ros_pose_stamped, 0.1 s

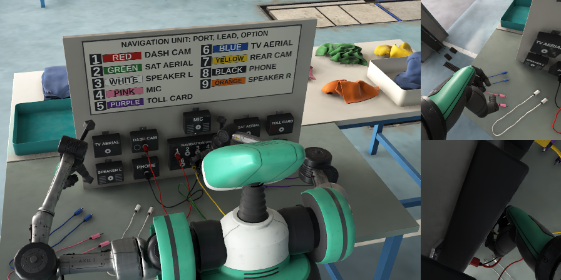R 660 7 84, 24 84 -48, 3 -50 -86, 1, tips 17 35 107, 18 57 109, 7 45 63, -10 43 55, -22 42 50. L 458 396 248, 11 -41 -91, -61 -74 26, 12, tips 17 -28 107, 17 -66 108, 6 -44 75, -10 -40 66, -22 -39 59. Base. Camera -828 367 1272, 79 -23 -57, -25 -97 3
right_pose: {position: {x: 0.6598, y: 0.0075, z: 0.0844}, orientation: {x: -0.860, y: 0.048, z: -0.113, w: 0.495}}
right_gripper: {position: 0.0010}
right_thumb: {thumb_x: 0.0167, thumb_y: 0.0350, thumb_z: 0.1068}
right_index: {index_x: 0.0182, index_y: 0.0570, index_z: 0.1092}
right_middle: {middle_x: 0.0068, middle_y: 0.0449, middle_z: 0.0631}
right_ring: {ring_x: -0.0098, ring_y: 0.0434, ring_z: 0.0553}
right_little: {little_x: -0.0218, little_y: 0.0417, little_z: 0.0505}
left_pose: {position: {x: 0.4576, y: 0.3963, z: 0.2481}, orientation: {x: 0.926, y: -0.309, z: 0.119, w: 0.179}}
left_gripper: {position: 0.0119}
left_thumb: {thumb_x: 0.0175, thumb_y: -0.0279, thumb_z: 0.1066}
left_index: {index_x: 0.0174, index_y: -0.0660, index_z: 0.1075}
left_middle: {middle_x: 0.0063, middle_y: -0.0436, middle_z: 0.0747}
left_ring: {ring_x: -0.0101, ring_y: -0.0405, ring_z: 0.0662}
left_little: {little_x: -0.0216, little_y: -0.0389, little_z: 0.0594}
base: {forward: 0.0000, left: 0.0000, turn_left: 0.000}

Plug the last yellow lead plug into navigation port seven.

right_pose: {position: {x: 0.6684, y: 0.0086, z: 0.0881}, orientation: {x: -0.859, y: 0.043, z: -0.116, w: 0.497}}
right_gripper: {position: 0.0000}
right_thumb: {thumb_x: 0.0204, thumb_y: 0.0563, thumb_z: 0.0926}
right_index: {index_x: 0.0233, index_y: 0.0356, index_z: 0.0931}
right_middle: {middle_x: 0.0067, middle_y: 0.0447, middle_z: 0.0630}
right_ring: {ring_x: -0.0099, ring_y: 0.0436, ring_z: 0.0549}
right_little: {little_x: -0.0211, little_y: 0.0408, little_z: 0.0511}
left_pose: {position: {x: 0.4593, y: 0.3967, z: 0.2469}, orientation: {x: 0.927, y: -0.309, z: 0.118, w: 0.180}}
left_gripper: {position: 0.0117}
left_thumb: {thumb_x: 0.0174, thumb_y: -0.0275, thumb_z: 0.1065}
left_index: {index_x: 0.0168, index_y: -0.0667, index_z: 0.1073}
left_middle: {middle_x: 0.0062, middle_y: -0.0433, middle_z: 0.0751}
left_ring: {ring_x: -0.0101, ring_y: -0.0405, ring_z: 0.0660}
left_little: {little_x: -0.0213, little_y: -0.0394, little_z: 0.0589}
base: {forward: 0.0001, left: 0.0000, turn_left: 0.000}
